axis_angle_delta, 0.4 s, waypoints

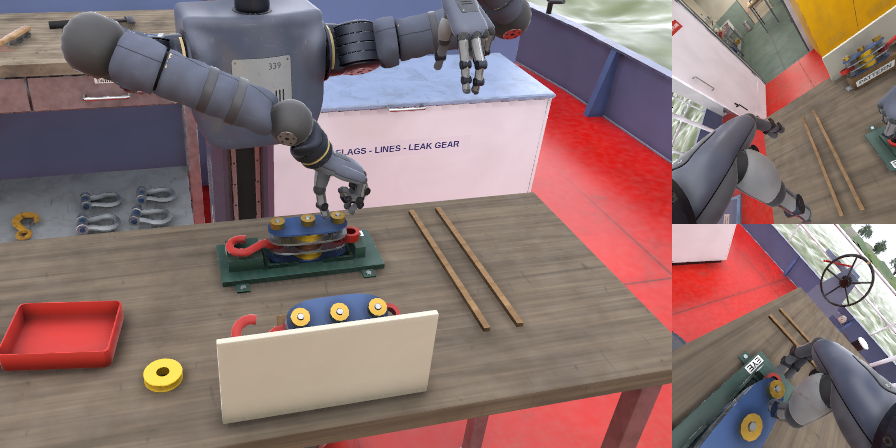R 425 55 104, 0 0 -100, -14 99 0, 35, tips 15 22 125, 24 72 125, 6 72 125, -10 40 66, -22 39 59. L 405 273 331, 0 0 -100, -100 0 0, 96, tips 15 12 123, 23 -106 124, 6 -106 125, -10 -40 66, -21 -39 60. Base. Camera 1387 -341 734, -78 32 -54, 35 93 4

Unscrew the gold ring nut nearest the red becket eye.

right position: 0.0 -0.1 -1.1; rotation: -0.12 -0.78 0.62 0.1; gripper: 3.5; thumb: 0.0 0.0 0.0; index: 0.0 0.0 0.0; middle: 0.0 0.0 0.0; ring: 0.0 0.0 -0.1; little: 0.0 0.0 0.0
left position: 0.0 0.0 0.0; thumb: 0.0 0.0 0.0; index: 0.0 0.0 0.0; middle: 0.0 0.0 0.0; ring: 0.0 0.0 0.0; little: 0.0 0.0 0.0
base: 0.0 0.0 0.0
